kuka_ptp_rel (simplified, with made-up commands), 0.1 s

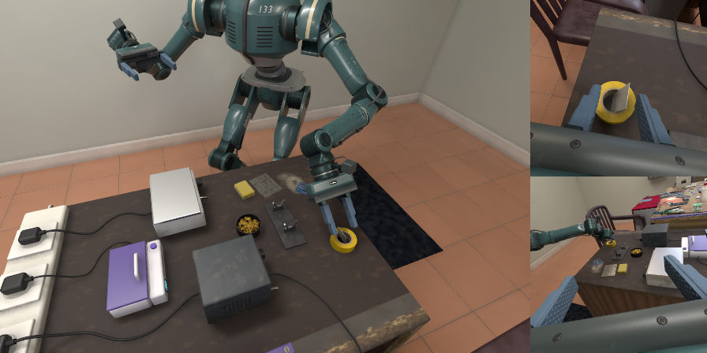R joints 21 40 -4 118 -77 63 -38, 451 -145 265, 34 92 -17, 94 -35 0, 110. L joints 44 49 -45 80 -165 76 68, 596 491 54, 48 57 -67, 71 -70 -9, 44. Torso joints 246. Camera 1046 478 574, -68 -30 -67, -42 91 2

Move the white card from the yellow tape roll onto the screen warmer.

L: GRIP(4.4)
